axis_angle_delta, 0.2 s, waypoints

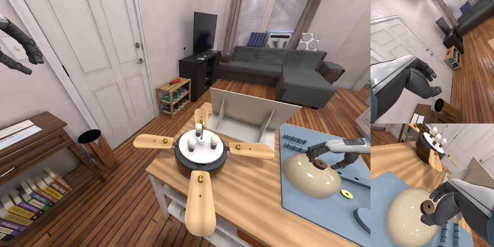R 453 -538 122, 0 0 -100, 53 85 0, 51, tips 15 14 124, 21 80 126, 4 80 125. L 507 388 467, 34 1 -94, -94 -5 -34, 26, tips 15 -26 124, 21 -68 125, 5 -68 125. Base. Head 0 39. Camera 173 0 544, 78 0 -63, 0 -100 0

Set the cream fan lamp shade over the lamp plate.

right position: 0.0 0.0 -0.7; rotation: -0.76 -0.52 -0.39 0.1; gripper: 5.1; thumb: 0.0 0.0 0.0; index: 0.0 0.0 0.0; middle: 0.0 0.0 0.0
left position: 0.0 0.0 0.0; gripper: 2.6; thumb: 0.0 0.0 0.0; index: 0.0 -0.1 0.0; middle: 0.0 0.1 0.0
base: 0.0 0.0 0.0
head: -0.1 0.1
